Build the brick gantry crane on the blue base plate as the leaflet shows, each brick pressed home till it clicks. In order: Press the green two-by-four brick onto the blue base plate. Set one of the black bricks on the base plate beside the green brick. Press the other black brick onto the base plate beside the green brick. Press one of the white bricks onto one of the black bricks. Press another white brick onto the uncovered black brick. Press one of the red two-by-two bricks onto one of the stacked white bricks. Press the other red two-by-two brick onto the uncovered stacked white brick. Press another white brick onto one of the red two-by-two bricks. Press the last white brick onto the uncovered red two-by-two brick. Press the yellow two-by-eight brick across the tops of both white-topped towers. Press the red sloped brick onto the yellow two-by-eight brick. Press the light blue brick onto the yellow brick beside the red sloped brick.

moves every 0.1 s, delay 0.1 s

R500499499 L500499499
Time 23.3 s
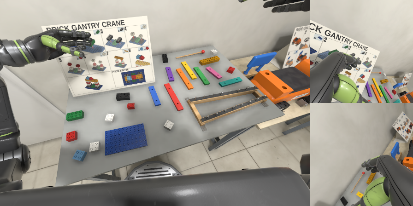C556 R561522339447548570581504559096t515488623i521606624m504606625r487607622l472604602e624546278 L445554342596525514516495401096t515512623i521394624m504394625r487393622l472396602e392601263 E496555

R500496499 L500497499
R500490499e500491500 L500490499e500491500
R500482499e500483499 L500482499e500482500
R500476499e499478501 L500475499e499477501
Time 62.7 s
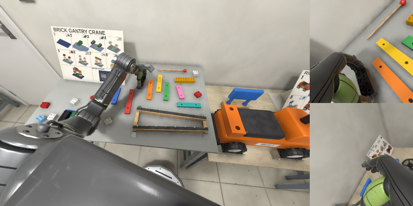C555 R604523299484548586599504515096t515488623i521606624m504606625r487607622l472604602e632546216 L479628376499600501475500403058t515490624i524417625m507417625r490458556l478458551e426614298 E523554

L464496463499499500500
L461497466499499500500
L459498468499498500500
L458497470
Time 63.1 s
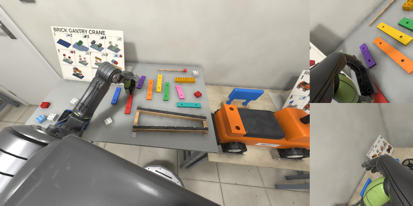C555 R604523299484548586599504515096t515488623i521606624m504606625r487607622l472604602e632546216 L463627360499600501477500403058t515490624i524417625m507417625r490458556l478458551e411614283 E523554

L457497471
L456498472500499500500
L456499473
L456499473499498501500
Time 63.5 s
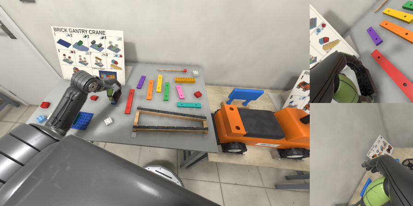C555 R604523299484548586599504515096t515488623i521606624m504606625r487607622l472604602e632546216 L441627346500600501479501402058t515490624i524417625m507417625r490458556l478458551e400611264 E523554

L457500472
L458501471500499500500
L459502470500499500500
L460502469500498501500
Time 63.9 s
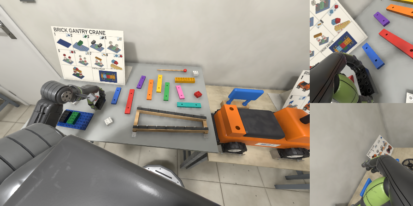C555 R604522299485548586599504515096t515488623i521606624m504606625r487607622l472604602e633546217 L423627334500600501481501402058t515490624i524417625m507417625r490458556l478458551e398608243 E523554

L464506469
L469510470
L479513478499499500500
L490515489
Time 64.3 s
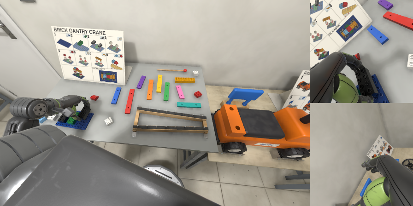C555 R604522299485548586599504515096t515488623i521606624m504606625r487607622l472604602e633546217 L409631321499600500483500401058t515490624i524417625m507417625r490458556l478458551e402606227 E523554

L497511497
L499505500
hold
hold
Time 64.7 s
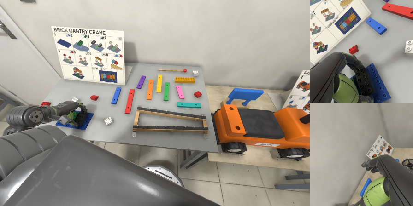C555 R604522299485548586599504515096t515488623i521606624m504606625r487607622l472604602e633546217 L408634320499600500484500401058t515490624i524417625m507417625r490458556l478458551e403606225 E523554

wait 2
L501499501
L501499502
L501499502
hold
